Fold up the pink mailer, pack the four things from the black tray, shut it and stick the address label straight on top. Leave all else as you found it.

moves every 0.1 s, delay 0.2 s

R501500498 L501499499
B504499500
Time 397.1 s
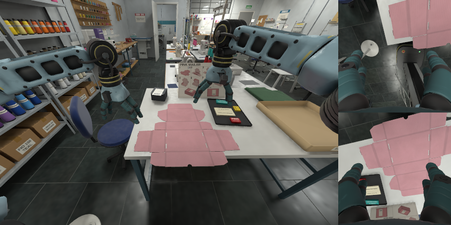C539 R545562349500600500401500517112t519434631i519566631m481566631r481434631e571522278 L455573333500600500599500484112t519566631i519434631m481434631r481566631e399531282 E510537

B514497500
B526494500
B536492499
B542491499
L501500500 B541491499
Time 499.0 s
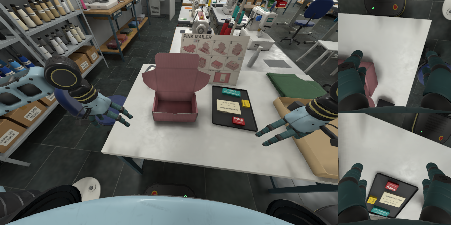C554 R601595294500600499402500478112t519434631i519566631m481566631r481434632e630560227 L445598309518598499402518504112t519566631i519434631m481434631r481566631e379551259 E503553

B516475565
B516475567
B515477563
B513480555
B510484542
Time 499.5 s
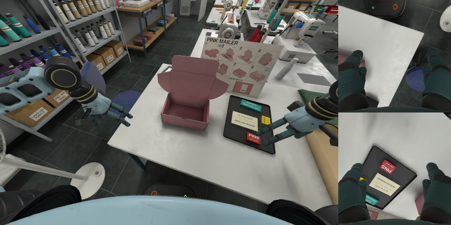C554 R601596294500600499402500478112t519434631i519566631m481566631r481434632e629560226 L445598309517598499402517504112t519566631i519434631m481434631r481566631e378551258 E503553

B506490526
hold
hold
hold
hold
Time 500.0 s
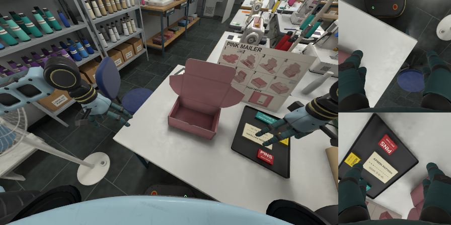C554 R600596294500600499402500478112t519434631i519566631m481566631r481434632e629560226 L445598308517598499402517504112t519566631i519434631m481434631r481566631e378551257 E503553

hold
hold
hold
hold
R509512510500486500500t500505500i500495500m500495500r500505500
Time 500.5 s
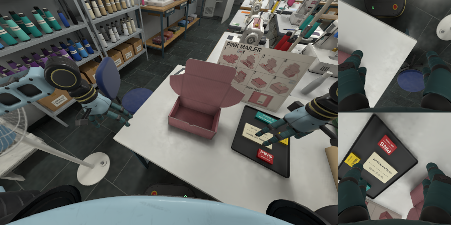C554 R601596294500600499402500478112t519434631i519566631m481566631r481434632e630560226 L445598308517598499402517504112t519566631i519434631m481434631r481566631e378551258 E503553

R519526521500471500500
R527536529501460500500
R529539531501456500500i500497501m500497501r500503501
R530539531502456500500t500510502i500484503m500485503r500515503
R528537530502458500500t500503500i500494501m500495501r500505501
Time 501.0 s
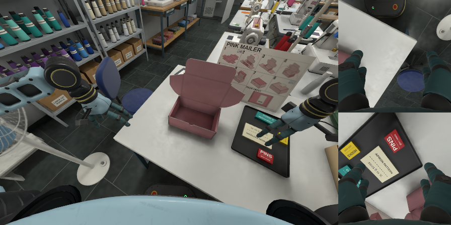C554 R605602300500600498411499454107t519439631i519562631m481562632r481438632e630558229 L445598309517598499402517504112t519566631i519434631m481434631r481566631e379551258 E503553

R520526521502470499500t500509502i500486502m500486502r500514502
R511514511502483499500t500495499i500507498m500507498r500493498
Rt500495499i500508498
Rm500510497r500490497
Rr500495498
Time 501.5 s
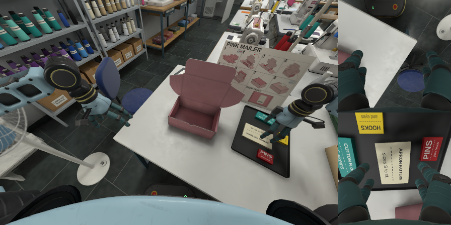C554 R615615310499600499445499417089t519446633i519551634m481551634r481449634e630553236 L445598308517598499402517504112t519566631i519434631m481434631r481566631e378551258 E503553

hold
R498505500
R494515501
R492524502
R492530501
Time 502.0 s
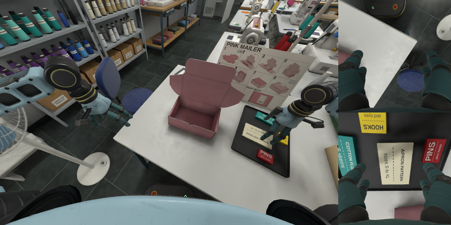C554 R615616311500600500446500416104t519440631i519560631m481561631r481439631e630553236 L445598308517598499402517504112t519566631i519434631m481434631r481566631e378551258 E503553

R495529501500499500500
R497525500
R499519499
R500516499
R500511499e500503502
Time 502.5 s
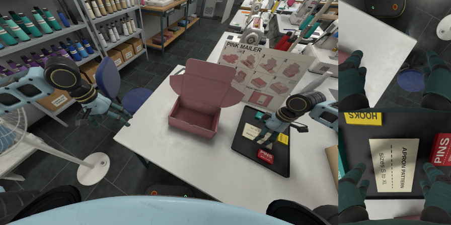C554 R613627312500600500447500415104t519440631i519560631m481561631r481439631e630553240 L445598308517598499402517504112t519566631i519434631m481434631r481566631e378551258 E503553

Re500503501
hold
hold
hold
Rt500504500i500496500m500494500r500505500
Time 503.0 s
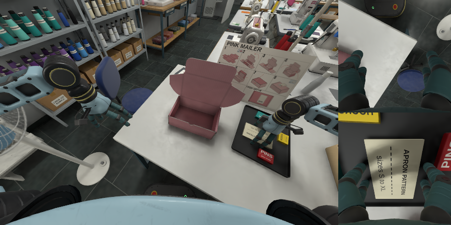C554 R613631312500600500447500415105t519440631i519560631m481561631r481439631e630553241 L445597308517598499402517504112t519566631i519434631m481434631r481566631e379550258 E503553

hold
Rt500504500i500495500r500505500
Rt500505500i500495500m500494500r500505500
Rt500505500i500495500m500494500r500506500
Rt500505500i500495500m500494500r500506500
Rt500505500i500495500m500494500r500506500
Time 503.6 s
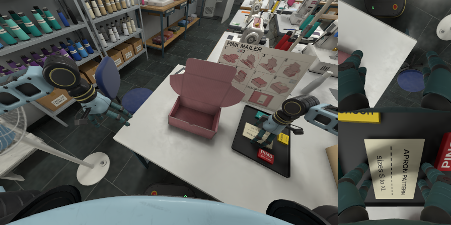C554 R613631312500600500447500415096t519444631i519556631m481555631r481444631e630553241 L445597308517598499402517504112t519566631i519434631m481434631r481566631e379550258 E503553

Rt500506500i500494500m500494500r500506500
Rt500506500i500494500m500498500r500501500
Rt500501500i500494500
Rt500506501i500492501m500490501r500509501
Rt500515501i500478501m500476500r500524500
R500501499t500525500i500465498m500463497r500538497
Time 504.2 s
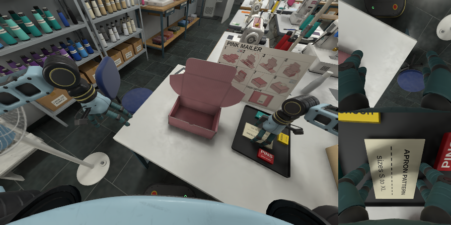C554 R613631312500600500447500415087t519448631i519552630m481551630r481448630e630553241 L445597308517598499402517504112t519566631i519434631m481434631r481566631e379550258 E503553

Rt500526499i500462497m500460496r500540496
hold
Rm500461495
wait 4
R500500499
R500496499
R500490499
R500479499
R499470498
R499461499
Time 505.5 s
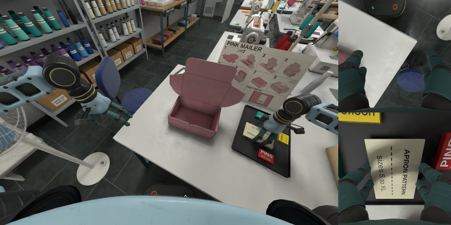C554 R613630312500600500447500415084t519451631i519550631m481550631r481450631e630553240 L445597308517598499402517504112t519566631i519434631m481434631r481566631e378550258 E503553

R499458499
R500468499
hold
hold
hold
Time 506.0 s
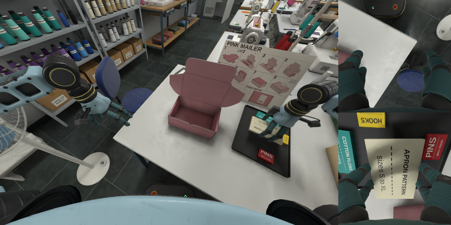C554 R613615311500600500447500415084t519451631i519550631m481550631r481450631e630553237 L445597308517598499402517504112t519566631i519434631m481434631r481566631e379550258 E503553

hold
R494495497500513500500
R488491494500526500500
R484489491500535500500
R482488490500538500500
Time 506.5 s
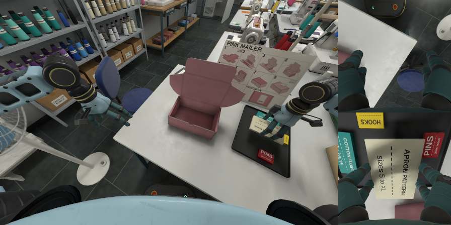C554 R613614311500600500444500417084t519451631i519550631m481550631r481450631e630553237 L445597308517598499402517504112t519566631i519434631m481434631r481566631e378550258 E503553

R482488491500539500500
R482488491500539500500
R480488492500539500500
R477488493500539500500
R471488496500539501500
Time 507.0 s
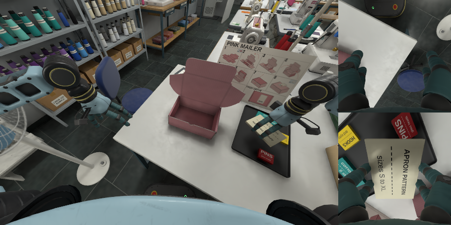C554 R605609308500600501407501463084t519451631i519550631m481550631r481450631e630553235 L445597308517598499402517504112t519566631i519434631m481434631r481566631e378550258 E503553

R464488501500538501500
R451490509499534501500
R438492519499529501500e489473551
R429495527500520500500e480469565
R426497532500512500500e472469569
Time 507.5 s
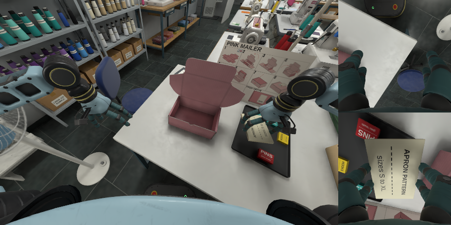C554 R593604308501600500401501512084t519451631i519550631m481550631r481450631e629550241 L445597308517598499402517504112t519566631i519434631m481434631r481566631e378550258 E503553

R425499533500507501500e463472569
R425500534501505501500
R425500535501505501500
R426502535501504501500
R432512535501504502500e443497551
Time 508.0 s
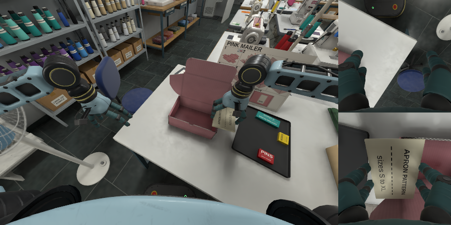C554 R563603320501600499405502532084t519451631i519550631m481550631r481450631e617538268 L445597308517598499402517504112t519566631i519434631m481434631r481566631e379550258 E503553

R442525533e448507542
R462546525502502502500e461519531
R482561515e476528521
R495559506
R501546501
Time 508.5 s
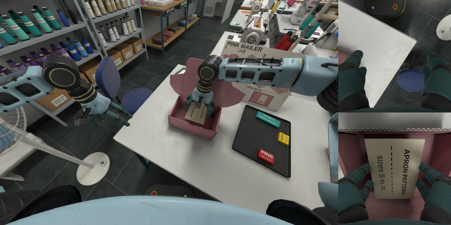C554 R535613334501600498407501538084t519451631i519550631m481550631r481450631e595538289 L445597308517598499402517504112t519566631i519434631m481434631r481566631e379550258 E503553

R502530500
R501519499
R501510500
R501505499
hold
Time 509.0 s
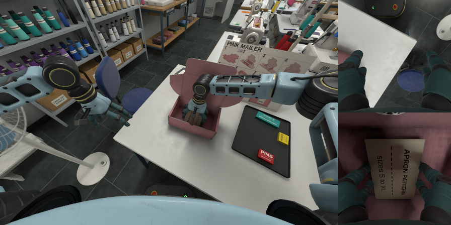C554 R535630335500600500407500538084t519451631i519550631m481550631r481450631e592547292 L445597308518598499402518504112t519566631i519434631m481434631r481566631e379550258 E503553

R501500499
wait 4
R502499499
hold
hold
hold
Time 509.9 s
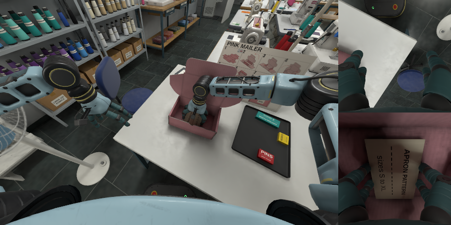C554 R535631336500600500407500538084t519451631i519550631m481550631r481450631e592547292 L445597308518598499402518504112t519566631i519434631m481434631r481566631e379550258 E503553

hold
Rt500513500i500481500m500480500r500520500 Lt500488500i500512500m500512500r500487500
Rt500499500i500499500m500499500r500499500
Rt500498500i500502500m500502500r500498500 Lt500489500i500512500m500512500r500488500
Rt500496500i500504500m500504500r500496500 Lt500490500i500511500m500511500r500489500
Rt500492500i500508500m500508500r500492500 Lt500489500i500511500m500511500r500488500
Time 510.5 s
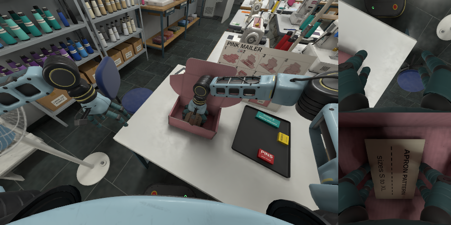C554 R535631336500600500407500538085t519450631i519551631m481551631r481449631e592547292 L445597308518598499402518504099t519557632i519442631m481441632r481558631e379550258 E503553

Rt500492500i500508500m500508500 Lt500490500i500511500m500511500r500488500
Rt500495500i500504500m500505500r500496500 Lt500490500i500511500m500511500r500489500
Rt500499500m500501500 Lt500489500i500511500m500511500r500489500
Lt500489500i500511500m500511500r500488500
Rt500501500 Lt500489500i500512500m500511500r500489500
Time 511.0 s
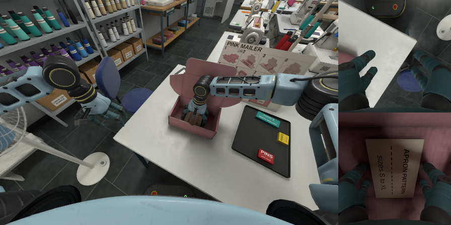C554 R535631336500600500407500538103t519441631i519559631m481559631r481441631e592547292 L445597308518598499402518504070t519543632i519457631m481456631r481542631e379550258 E503553

Lt500496499i500506499m500506499r500494499
Lt500486497i500522495m500522495r500479495
Lt500496499i500506499m500506499r500494499
Lt500486497i500520495m500519495r500480495
Lt500504501i500493502m500494502r500507502
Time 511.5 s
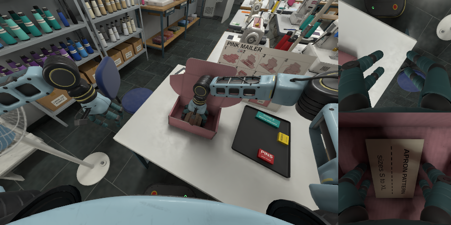C554 R535631336500600500407500538101t519442631i519559631m481558631r481441631e592547292 L445597308518598499402518504034t519526630i519476630m481475630r481523630e379550258 E503553

Lr500508502
R500497499
R500491498
R500474498
R501451498e505478494
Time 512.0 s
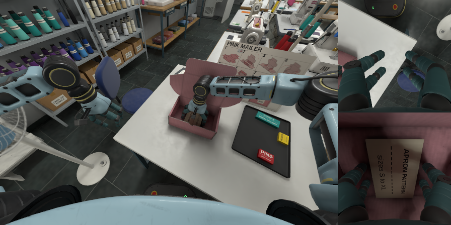C554 R535630336500600500407500538101t519442631i519559631m481558631r481441631e592547292 L445597308518598499402518504038t519527631i519473631m481474631r481526631e379550258 E503553

R507438494500499500500e512471488 Lr500501500
R518437486500497500500e522471480
R536450476499494500500e534478471
R553469469499491500500
R566485464499488500500
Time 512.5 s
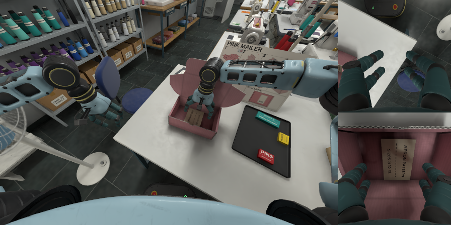C554 R538610333500600501407499536101t519442631i519559631m481558631r481441631e597538288 L445597308518598499402518504040t519528631i519472631m481473631r481528631e379550258 E503553

R572494462499487499500
R574497461499487499500
R574498461499487499500
R574500462499487499500
R575501465499485499500
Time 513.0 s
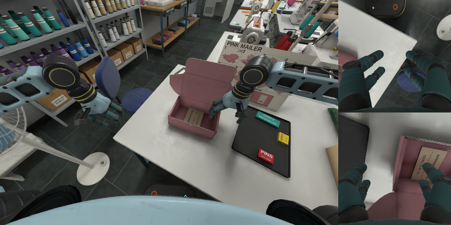C554 R566604319499600501402499520101t519442631i519559631m481558631r481441631e618539267 L445597308518598499402518504040t519528631i519472631m481473631r481528631e379550258 E503553

R577503474499481499500
R578506487499476499500
R578510504499470498500
R575514521499465498500
R572517534499462498500
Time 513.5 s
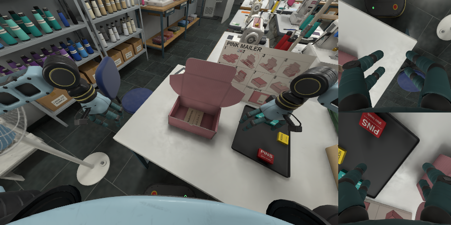C554 R594604310499600502400499497101t519442631i519559631m481558631r481441631e629550241 L445597308518598499402518504040t519528631i519472631m481473631r481528631e378550258 E503553

R569518541500461498500e494488532
R567518544501460498500e490485541
R567517544501459498500e486488549
R556513537502466498500
R535508523502479498500
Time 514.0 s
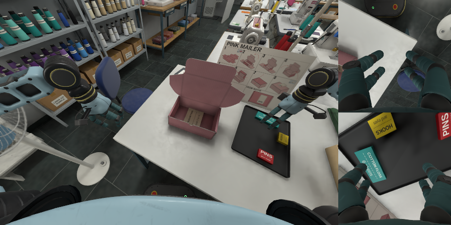C554 R626612325498600499419498441101t519442631i519559631m481558631r481441631e628549247 L445597308517598499402517504040t519528631i519472631m481473631r481528631e378550258 E503553

hold
hold
hold
hold
hold
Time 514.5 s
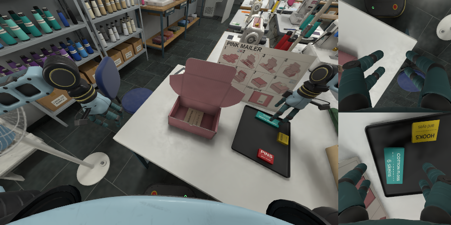C554 R638615333499600500436499423101t519442631i519559631m481558631r481441631e624547258 L445597308517598499402517504040t519528631i519472631m481473631r481528631e378550258 E503553

hold
R499499499
R499499499 L500500500
hold
hold
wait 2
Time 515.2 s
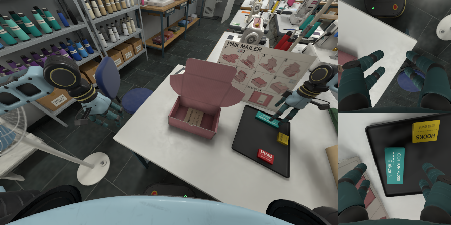C554 R638615333500600500436500423101t519442631i519559631m481558631r481441631e624547258 L445597309517598499402517504040t519528631i519472631m481473631r481528631e379550258 E503553

R497503499t500507500i500493500m500493500r500507500
R495507500t500513500i500487500m500487500r500513500
R494511500t500513500i500487500m500487500r500513500
R494512500t500512500i500487500m500487500r500512500
R494512500t500505501i500492501m500492501r500508501
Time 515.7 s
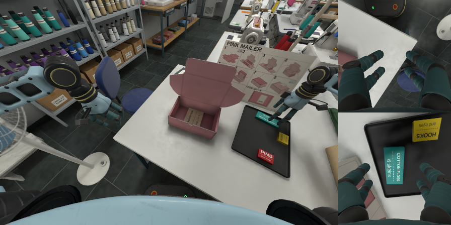C554 R637617333500600500436500423085t519450631i519551631m481551631r481449631e624548258 L445597309517598499402517504040t519528631i519472631m481473631r481528631e379550258 E503553

R495511500t500516499i500476498m500476498r500524498
R496512500t500505500i500493500m500493500r500507500
R497513500t500514498i500480497m500480497r500520497
R498513500t500494500i500509500m500509500r500491500
R498513499
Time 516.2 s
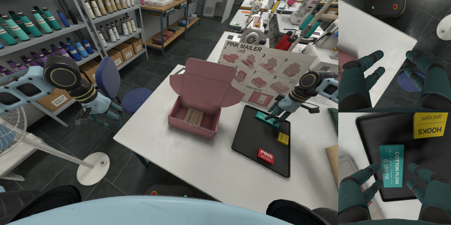C554 R635622333500600500436500423051t519465631i519532631m481532631r481468631e624549259 L445597309517598499402517504040t519528631i519472631m481473631r481528631e379550258 E503553

R498514499m500513501
R499514499
R499513499
R500510499
hold
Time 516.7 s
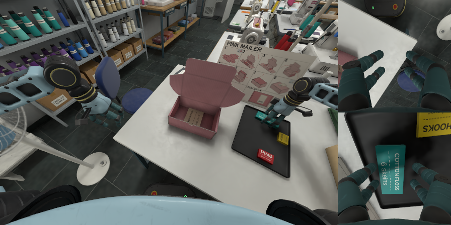C554 R635628334500600500436500423064t519460631i519540631m481540631r481460631e623551261 L445597309517598499402517504040t519528631i519472631m481473631r481528631e379550258 E503553

hold
hold
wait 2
Rt500505500i500494500m500495500r500505500
hold
Rt500505500m500495500r500505500
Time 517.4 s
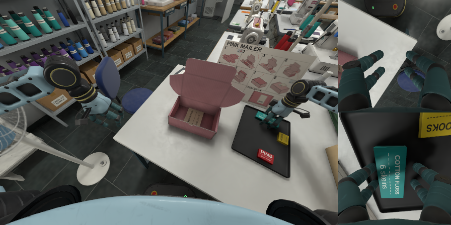C554 R635631333500600500436500423065t519460631i519541631m481540631r481459631e623552261 L445597309517598499402517504040t519528631i519472631m481473631r481528631e379550258 E503553

Rt500505500i500495500m500495500r500505500
Rt500505500i500495500m500495500r500505500
Rt500505500i500495500m500495500r500505500
Rt500505500i500495500m500495500r500505500
Rt500500501i500500501m500495500r500505500
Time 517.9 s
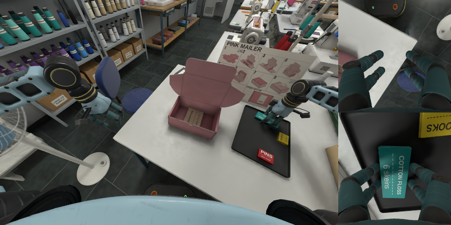C554 R635631334500600500436500423049t519468631i519533631m481533631r481466631e623552261 L445597309517598499402517504040t519528631i519472631m481473631r481528631e379550258 E503553

Rt500501500i500498500m500498500r500501500
Rt500504499i500493499m500494499r500506499
Rt500506498i500490498m500491498r500508498
Rt500506499r500509499
hold
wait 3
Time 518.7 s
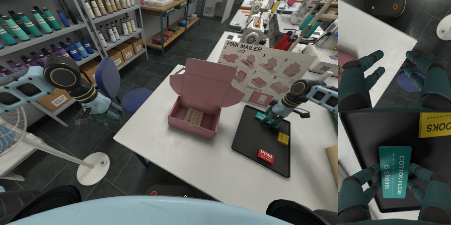C554 R635631333500600500436500423045t519470631i519531631m481530631r481469631e623552261 L445597309517598499402517504040t519528631i519472631m481473631r481528631e379550258 E503553

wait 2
R499499499
R499496499
R499491499
R499481499
R499472499
R500462499e501487496
R500458499
R499468499
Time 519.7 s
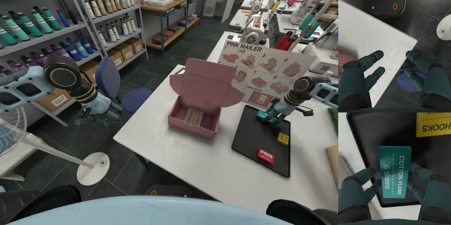C554 R635627333500600500436500423045t519470631i519531631m481530631r481469631e624551260 L445597309517598499402517504040t519528631i519472631m481473631r481528631e378550258 E503553

hold
hold
R500498499
hold
hold
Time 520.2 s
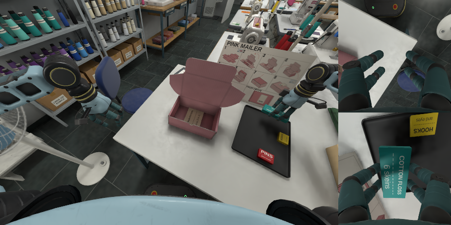C554 R635614334500600500436500423045t519470631i519531631m481530631r481469631e624547258 L445597309517598499402517504040t519528631i519472631m481473631r481528631e379550258 E503553

hold
hold
R499499499
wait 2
R484494487500513500500
R469490474500526500500
R457487464500536500500
R454486461500539500500
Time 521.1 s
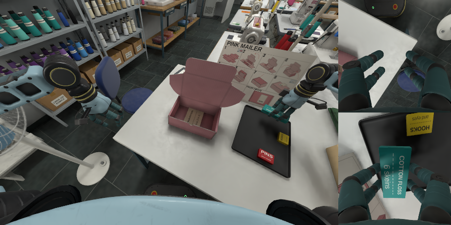C554 R634614333500600500433500426045t519470631i519531631m481530631r481469631e624547257 L445597309517598499402517504040t519528631i519472631m481473631r481528631e378550258 E503553

R453486461499540500500
R452486461499540501500
R450487462499541501500
R446486465500540501500
R437487474499538501500
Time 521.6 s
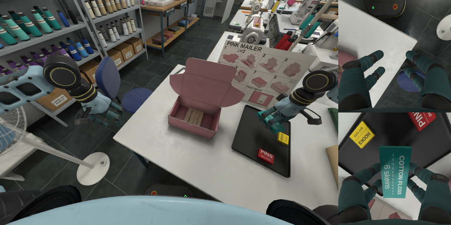C554 R613608316501600501403501477045t519470631i519531631m481530631r481469631e629550242 L445597309517598499402517504040t519528631i519472631m481473631r481528631e379550258 E503553

R429489485499534501500
R423492501499526501500e492476540
R421495516499517501500e483468559
R422497527499510501500e474466569
R423499533500507501500e464469572
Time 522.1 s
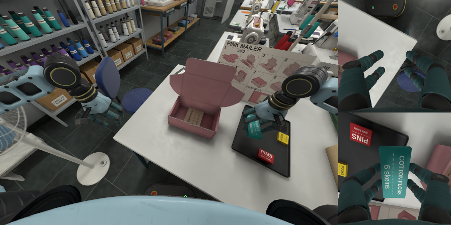C554 R589604309501600501403501523045t519470631i519531631m481530631r481469631e629549244 L445597309517598499402517504040t519528631i519472631m481473631r481528631e379550259 E503553

R422500535500505502500e456475570
R422500536501504502500e448480566
R422500536501503502500
R422501536501503501500
R424507536501503501500
